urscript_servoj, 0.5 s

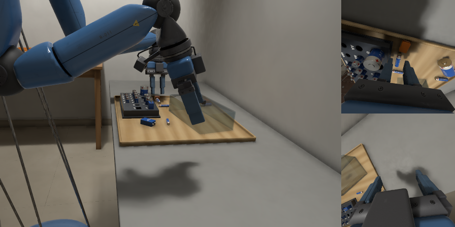R joints 1 -5 125 0 -96 18, 472 -221 938, 42 -1 -91, -29 -95 -12, 94. L joints 24 14 85 16 -104 -108, 487 332 831, 2 -28 -96, 100 5 0, 30. Torso joints 713. Base. Camera 272 -781 1121, 23 92 -32, 97 -22 7
servoj([0.0112, -0.0838, 2.1850, -0.0047, -1.6729, 0.3058]) # right
rq_move(0) # right
servoj([0.4172, 0.2395, 1.4853, 0.2739, -1.8181, -1.8836]) # left
rq_move(173) # left
set_torso([0.713])
set_base([0.000, 0.000, 0.0000])

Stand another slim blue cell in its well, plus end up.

servoj([0.4166, 0.2402, 1.4079, 0.2694, -1.7435, -1.9039]) # left
rq_move(194) # left
set_base([0.000, 0.000, -0.0001])
